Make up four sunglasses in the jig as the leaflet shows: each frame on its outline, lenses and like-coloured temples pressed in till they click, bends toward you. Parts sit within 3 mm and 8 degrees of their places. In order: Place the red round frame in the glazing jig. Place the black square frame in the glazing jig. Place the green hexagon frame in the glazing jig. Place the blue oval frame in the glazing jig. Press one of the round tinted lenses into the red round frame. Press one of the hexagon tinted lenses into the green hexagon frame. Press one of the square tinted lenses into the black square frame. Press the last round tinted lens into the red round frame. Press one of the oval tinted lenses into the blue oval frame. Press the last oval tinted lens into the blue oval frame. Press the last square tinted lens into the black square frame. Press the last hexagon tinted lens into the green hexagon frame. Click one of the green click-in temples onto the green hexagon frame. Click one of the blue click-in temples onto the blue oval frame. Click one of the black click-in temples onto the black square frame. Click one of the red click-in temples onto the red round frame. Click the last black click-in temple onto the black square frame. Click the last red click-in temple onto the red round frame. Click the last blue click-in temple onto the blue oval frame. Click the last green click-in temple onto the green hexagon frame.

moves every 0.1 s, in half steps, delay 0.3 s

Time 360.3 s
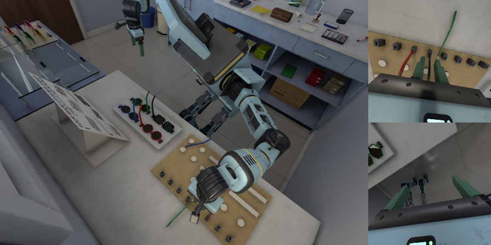C553 R444649491500600500448500586110e466594565 L524679291497600497427500568024e589641334

hold
hold
hold
L500480500
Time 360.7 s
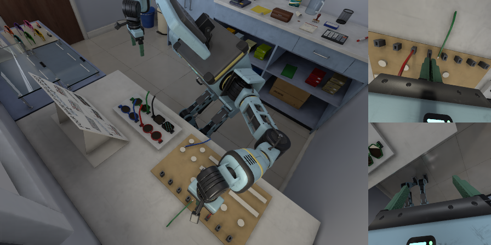C553 R444649491500600500448500586110e466594565 L524679291496600496427500568004e589641335

L499460503
L501444512
L497442524
L487460552
L477486580501500497500
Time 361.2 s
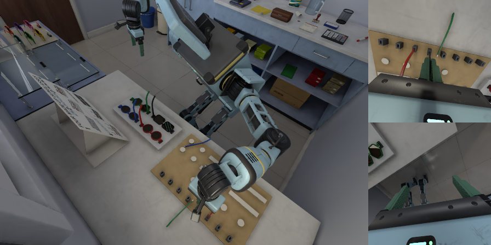C553 R444649491500600500448500586110e466594565 L524674291496600496427500568004e588640335

L472498595
L472502603503500498500
L472502605e498492501
L469504605503500498500
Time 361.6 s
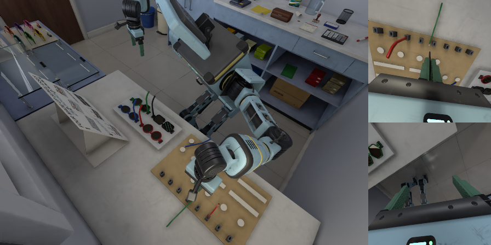C553 R444649491500600500448500586110e466594565 L520666305497600496427501568004e589638335

L470504607
L470504607
L469504605503498498500
L469504605e460482501
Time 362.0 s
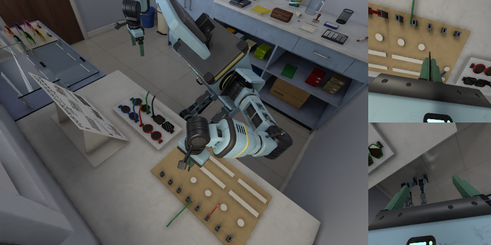C553 R444649491500600500448500586110e466594565 L514666328498600497427501568004e589637335

L470504607e456478503
L470502607e450478505
L469502605504500499500e440480507
L470504602e435480510
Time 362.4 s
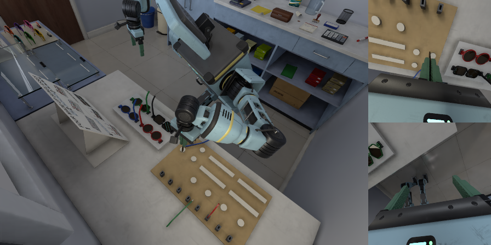C553 R444649491500600500448500586110e466594565 L508667351499600498426501567004e581635335

L473506593502500499500e437478513
L479508579e444484513
L486514551e465492509
L493522522
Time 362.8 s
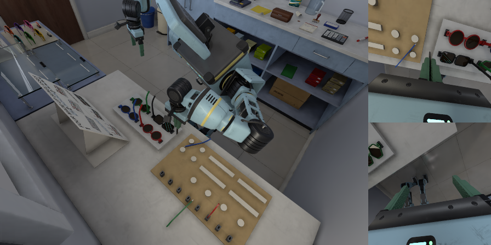C553 R444649491500600500448500586110e466594565 L501668374500600499426500567004e569630336

L498514504
L500506500
hold
L500500500
